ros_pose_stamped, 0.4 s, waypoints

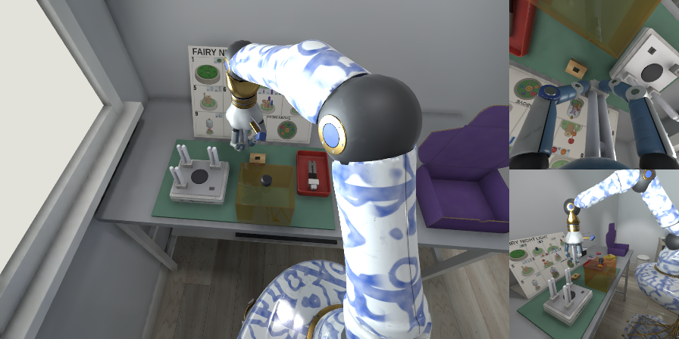R 429 370 157, 1 2 -100, -31 95 1, 18, tips 0 -16 146, 14 8 146, -16 9 146. Camera 6 177 699, 52 20 -83, 36 -93 0
pose: {position: {x: 0.4290, y: 0.3701, z: 0.1569}, orientation: {x: -0.154, y: 0.988, z: 0.007, w: 0.006}}
gripper: {position: 0.0177}
thumb: {thumb_x: 0.0000, thumb_y: -0.0159, thumb_z: 0.1456}
index: {index_x: 0.0143, index_y: 0.0083, index_z: 0.1462}
middle: {middle_x: -0.0159, middle_y: 0.0088, middle_z: 0.1461}

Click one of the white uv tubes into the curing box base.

pose: {position: {x: 0.3366, y: 0.4125, z: 0.1516}, orientation: {x: -0.143, y: 0.990, z: 0.004, w: 0.001}}
gripper: {position: 0.0032}
thumb: {thumb_x: 0.0000, thumb_y: -0.0016, thumb_z: 0.1380}
index: {index_x: -0.0056, index_y: -0.0019, index_z: 0.1341}
middle: {middle_x: 0.0041, middle_y: -0.0019, middle_z: 0.1341}
